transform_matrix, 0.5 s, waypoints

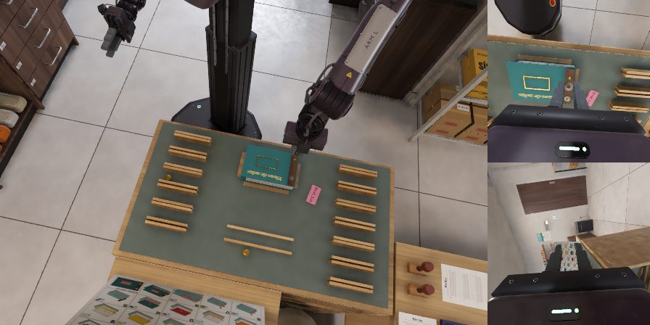R 288 -160 158, 90 41 -14, -15 0 -99, 26. L 143 491 114, 0 0 -100, -49 87 0, 17. Base. Camera 604 609 988, -34 -22 -91, -65 76 6
right matrix: 0.403 -0.149 0.903 0.288 -0.914 -0.005 0.407 -0.160 -0.057 -0.989 -0.138 0.158; gripper: 0.026
left matrix: -0.869 -0.494 0.000 0.143 -0.494 0.869 0.001 0.491 0.000 0.001 -1.000 0.114; gripper: 0.017
base: 0.000 0.000 0.000

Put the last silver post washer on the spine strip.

right matrix: 0.403 -0.150 0.903 0.288 -0.914 -0.004 0.407 -0.160 -0.058 -0.989 -0.139 0.158
left matrix: -0.869 -0.494 -0.001 0.143 -0.494 0.869 0.001 0.493 0.000 0.001 -1.000 0.082; gripper: 0.000
